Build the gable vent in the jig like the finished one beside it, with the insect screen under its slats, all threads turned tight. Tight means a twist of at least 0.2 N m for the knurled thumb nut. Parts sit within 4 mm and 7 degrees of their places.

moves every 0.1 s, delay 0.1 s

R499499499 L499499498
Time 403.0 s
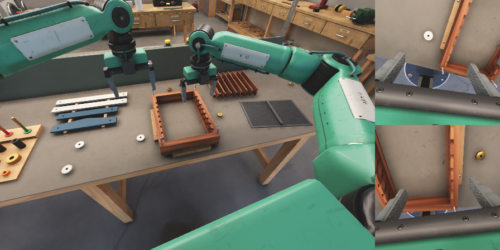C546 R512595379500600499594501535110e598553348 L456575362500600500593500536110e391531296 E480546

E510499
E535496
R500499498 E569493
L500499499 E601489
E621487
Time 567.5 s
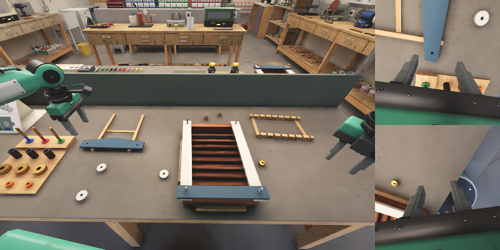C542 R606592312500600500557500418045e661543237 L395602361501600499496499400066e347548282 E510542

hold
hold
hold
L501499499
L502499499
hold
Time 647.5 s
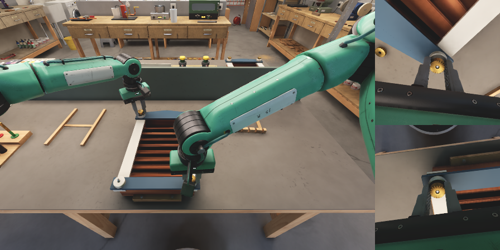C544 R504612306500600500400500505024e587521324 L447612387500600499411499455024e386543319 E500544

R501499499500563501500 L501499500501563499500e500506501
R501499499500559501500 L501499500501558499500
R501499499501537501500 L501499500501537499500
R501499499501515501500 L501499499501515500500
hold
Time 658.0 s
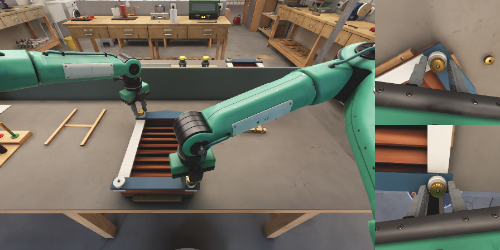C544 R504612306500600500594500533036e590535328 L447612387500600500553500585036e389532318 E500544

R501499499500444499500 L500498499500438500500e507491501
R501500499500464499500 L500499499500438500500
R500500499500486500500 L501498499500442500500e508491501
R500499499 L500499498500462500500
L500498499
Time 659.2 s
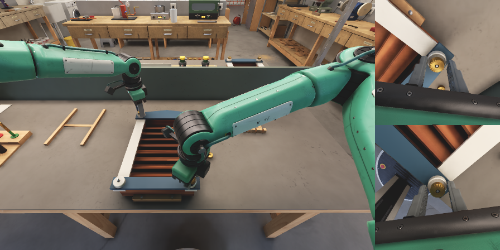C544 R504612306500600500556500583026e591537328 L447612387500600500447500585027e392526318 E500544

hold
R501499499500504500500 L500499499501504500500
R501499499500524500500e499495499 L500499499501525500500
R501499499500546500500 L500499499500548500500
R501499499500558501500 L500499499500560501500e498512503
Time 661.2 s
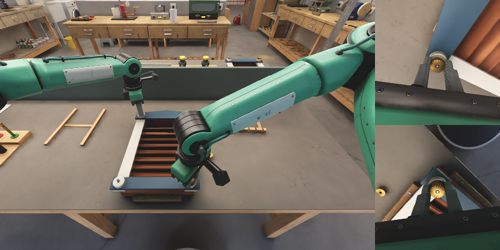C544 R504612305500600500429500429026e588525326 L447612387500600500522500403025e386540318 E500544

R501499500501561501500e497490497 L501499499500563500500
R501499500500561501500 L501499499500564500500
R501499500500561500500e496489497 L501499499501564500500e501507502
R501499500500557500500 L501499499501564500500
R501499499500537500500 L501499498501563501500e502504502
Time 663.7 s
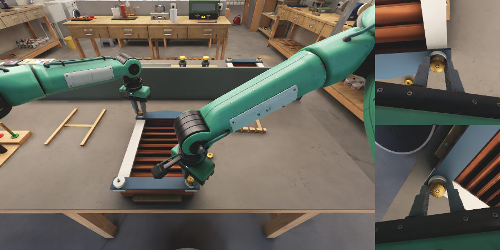C544 R504612306500600500428500569039e586518323 L447612387500600500403500525037e385544319 E500544

L501499499
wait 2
R501497499 L501496499
R501482499 L501480499
R502469501 L499465496500499500500
R508472510501501500500 L489464483501496500500
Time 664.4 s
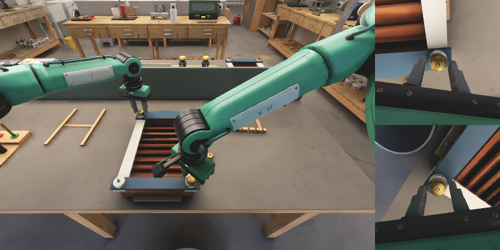C544 R504609306500600500428500569040e587516322 L447609387500600499403500525040e386543318 E500544

R516485523500503500503 L478475469500492500503e473486478
R522500536500505500500 L469486460500490500500
R526510544500507500500e527514496 L466491455499489500504
R529515546500507499500e525515497 L464494452499488500500
R529515545500506499500e522516497 L464493451499487500500
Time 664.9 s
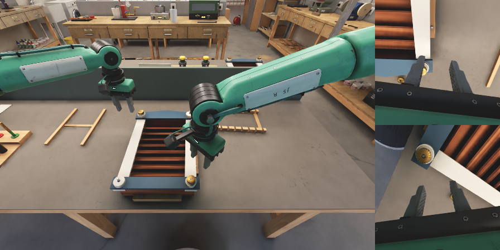C544 R512604320500600500433500574043e599516319 L436598372500600500401500512044e370537306 E500544

R529515545501506500500e520517497 L464494450499487500500
R527514542501506500500 L464493450499487500500
R518508527501504500500 L464494451499488500500
R507503509 L464494451499488500500
L463494451500488500500
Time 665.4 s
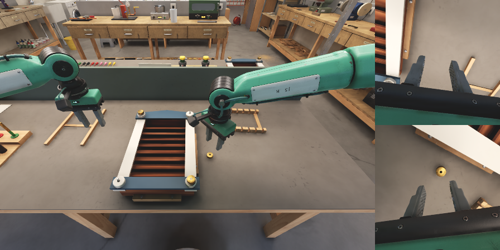C544 R525611341500600499440500580043e608524317 L417594347500600500401500489044e351540281 E500544

L465493454500488500500
L479496470499492500500
L493498489
hold
hold
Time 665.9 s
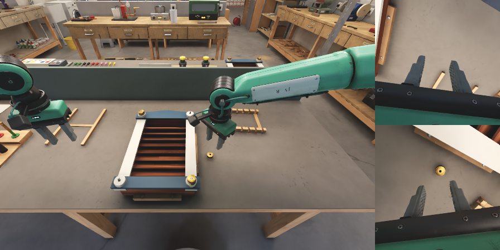C544 R525611342500600500441500580043e609524318 L404592330500600500403501474044e342547261 E500544

hold
hold
R500498498 L500499497
R500498498
hold
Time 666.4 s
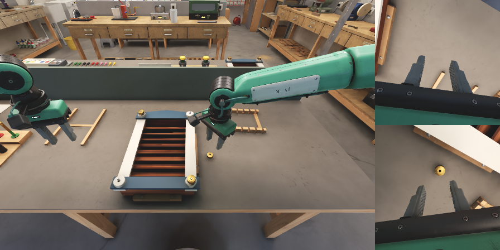C544 R525611342500600500441500580043e609524317 L403592330500600500403500474044e342547261 E500544

hold
L501498499
hold
R500512500
R497535502500501500500
R497549502
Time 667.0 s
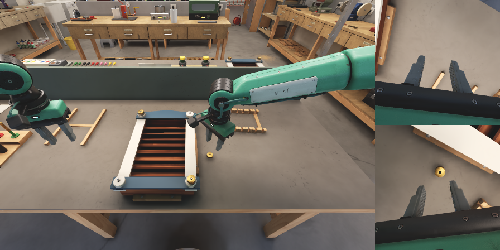C544 R525614342500600500441500581043e608524318 L403592330500600500403500474044e342547261 E500544

R498549501e488526514
R500536501e492519509
R500521499e496511505
R501509499
R501502499
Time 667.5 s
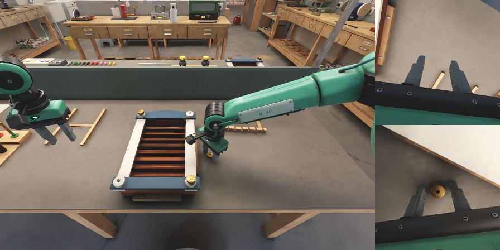C544 R523633342500600500441500581043e603535323 L403592330500600500403500474044e342547261 E500544

hold
hold
R501500499500500500460
R501500499500500500460
R501500499500500501460 L501499499
R501500500501500501476
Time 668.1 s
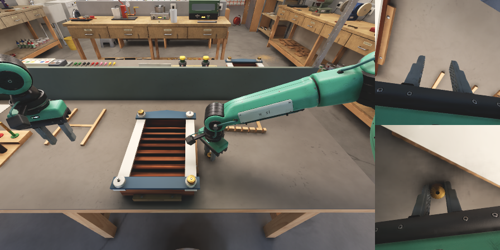C544 R523634342500600500441501581024e603535324 L403592330500600500403500474044e342547261 E500544

hold
hold
R501500499500500500500 L510499510500489500500e506491516
L526499529500469500500e515483539
L539498543500454501500e525476556
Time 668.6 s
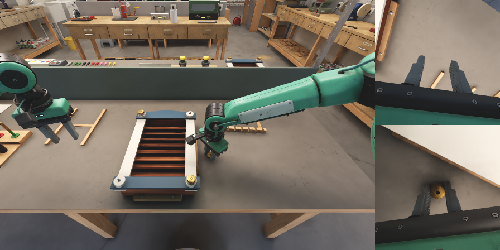C544 R524634342500600500441500581024e604536324 L406592333501600500407500463044e343546263 E500544

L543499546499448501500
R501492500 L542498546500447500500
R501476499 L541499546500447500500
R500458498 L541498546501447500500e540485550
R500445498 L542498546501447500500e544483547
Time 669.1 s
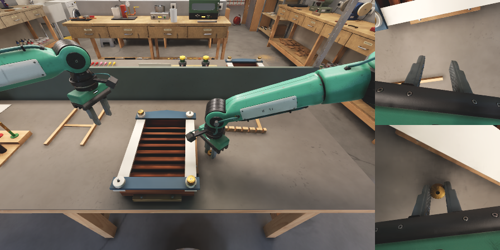C544 R523628342500600500441500581024e604533322 L427592358500600499474499403044e358536290 E500544

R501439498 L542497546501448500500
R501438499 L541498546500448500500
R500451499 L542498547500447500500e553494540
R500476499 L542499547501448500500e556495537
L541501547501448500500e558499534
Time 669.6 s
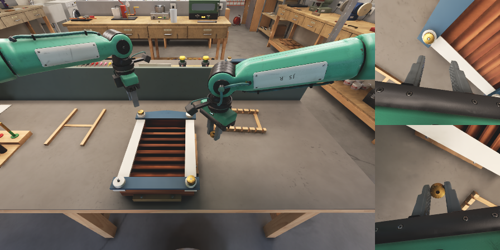C544 R523600342500600500441500581024e608520315 L448592382500600499563499423044e382530313 E500544

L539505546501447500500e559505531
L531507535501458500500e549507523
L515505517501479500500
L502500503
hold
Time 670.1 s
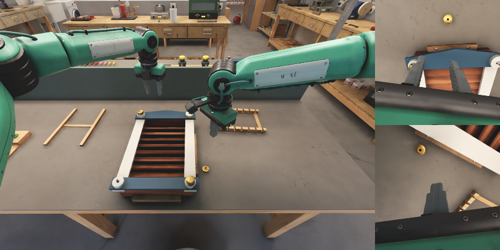C544 R523600342500600500441500581000e608519314 L463595399500600499597500478044e406530325 E500544

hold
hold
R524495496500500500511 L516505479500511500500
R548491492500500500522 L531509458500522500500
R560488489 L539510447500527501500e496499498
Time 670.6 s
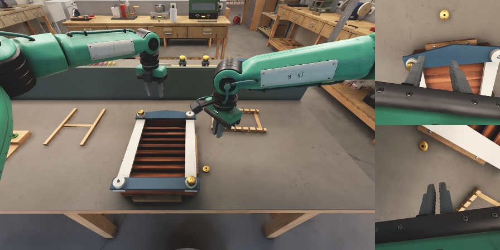C544 R530599341500600500441500581019e612519313 L467596393500600500595500468044e406530324 E500544

R560488489500500500511 L539510447500528500500e501498500
R559489491 L537512448499528500500e505500502
R558490492500500499511 L536513449499527500500e509503504
R558489491 L536512449499527500500e512503505
R558489490 L537512448500527500500e516503506
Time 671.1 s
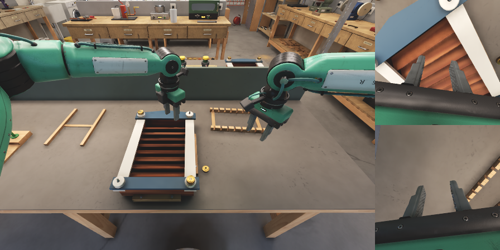C544 R560594337500600501441499581044e637523292 L486602367500600500568500426044e405529325 E500544

R558489490 L537511449500527500500e519503507
R558489491 L537512449499527500500e523505508
R558488491499500499500 L536512450499527500500e528506509
R553489492 L535512449499527500500e529505508
R533493494 L535511449499527499500e533506508
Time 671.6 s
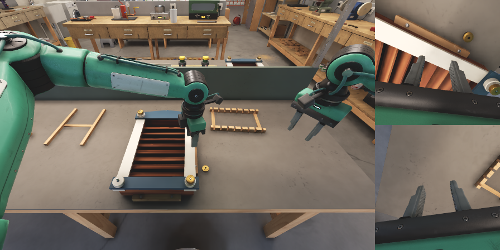C544 R590588333499600500441499581044e654534268 L506609341499600500524500403044e415531329 E500544

R512497497 L533511453500525499500e535507507
L520507470500516500500
L506503488
hold
L498499500500500499500
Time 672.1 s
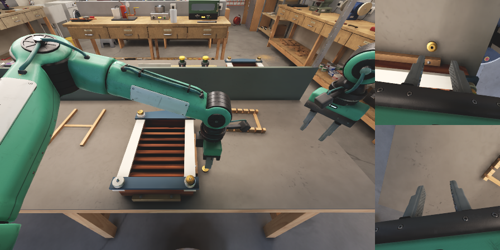C544 R596587332500600500441500581044e656537262 L517612326499600500495500400044e428532331 E500544

hold
L499499499500500500500
hold
R498499500
R498499501 L499499499
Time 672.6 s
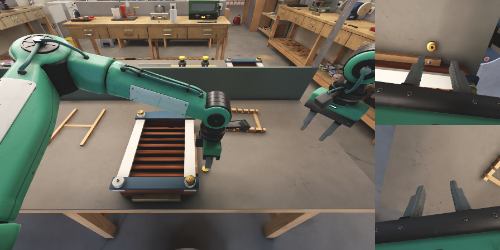C544 R596587332500600500441500581044e656537262 L517612326500600500495500400044e428532331 E500544

hold
hold
hold
L500521505
L501542509
L500549508e507529506
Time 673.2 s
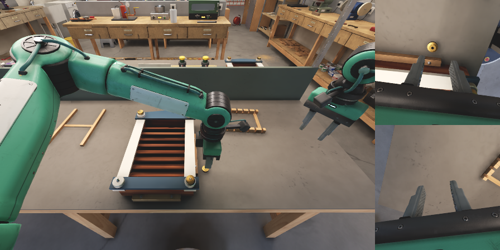C544 R596587332500600500441500581044e656537263 L517615327500600500495500400044e428534332 E500544

L499541505e507522504
L499526501
L500513499
L499504499
L499501499
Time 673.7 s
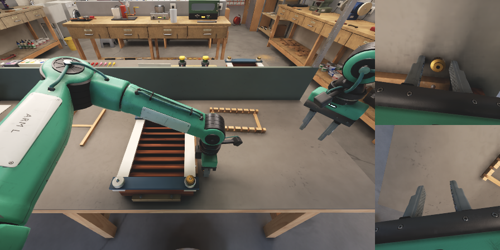C544 R596587332500600500441500581044e656537262 L518633329500600500495500400044e431545334 E500544

hold
hold
L499501499500500499460
L499501499500500500460
L499501499500500500464
hold
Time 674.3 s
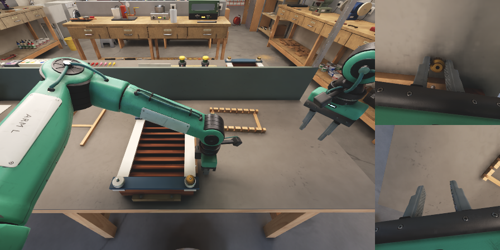C544 R596587332500600500441500581044e656537263 L518633329500600500495500400025e431545334 E500544

R490497504503498506500
R473493512508493515500
R461490518511489522500
R456489520513487524500
R456488520513487525500 L499491499
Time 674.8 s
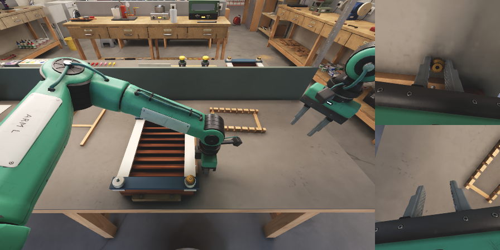C544 R586585337482598508436482574044e657538262 L518633329500600500495500400024e431545334 E500544

R456487519513487525500e500504503 L499473499
R456486519513487526500 L499455502500500497500
R456485518513487526500 L498447506500500491500
R456485517513487525500 L497449512499500482500e456491492
R457485518514487525500 L498457517499500473500e441505489
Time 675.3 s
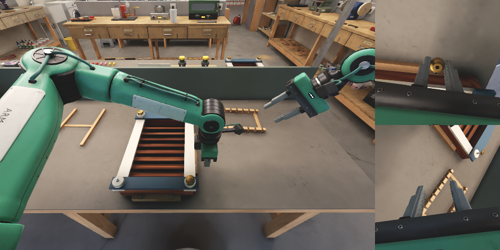C544 R564579347438576519440438551044e656541265 L518618331506600500495501400024e425538332 E500544

R457485517514487526500 L498461521499499467500
R458485517513487526500 L498462522498499466500
R459484516513487526500 L497460523499500466500
R460484515513488525500 L497460523499500466500e453539481
R461484514513488525500 L496459523499499466500
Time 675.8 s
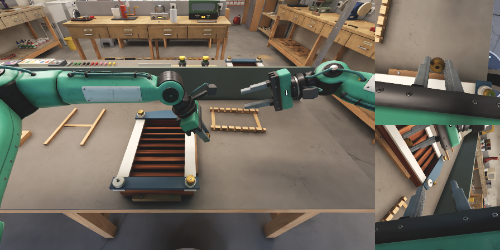C544 R543571357408537514467408521044e653549277 L517597342556583498496501400024e395548325 E500544

R461484514513487525500 L495458524499499466500
R470488511510490520500 L494458523499499466500
R484493505505495511500 L493457524499499465500e489555485
L493455523499499465500
R500498497 L493455522499499466500
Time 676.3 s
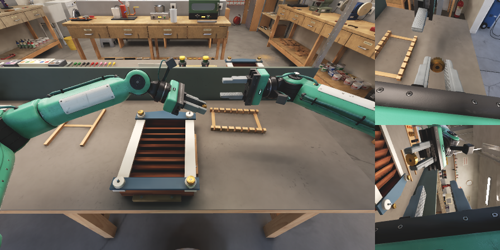C544 R528565363400501500499400500044e644565292 L514576354593536498498501400024e381572315 E500544

L494465517499499473500
L496483509499500485500
hold
hold
hold
